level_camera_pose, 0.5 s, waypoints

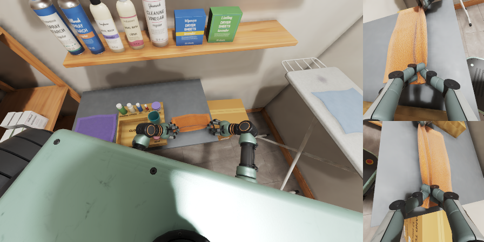R 178 700 313, -59 72 36, -10 -51 85, 0, tips 0 2 143, 12 3 146, -12 18 146. L -32 701 290, 57 77 29, 11 28 -95, 0, tips 0 1 144, 12 -4 148, -12 -18 144. Base. Camera 728, 0 89 46, 100 0 0
R544675328441572536490449585000t500500500i500500500m500500500 L492675322557577529511528405000t500500500i500500500m500500500 B500500500

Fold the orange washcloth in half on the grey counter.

R545675328441572536490449586018t500475501i500517500m500508500 L492675322557577529511528405022t500523502i500483499m500489503
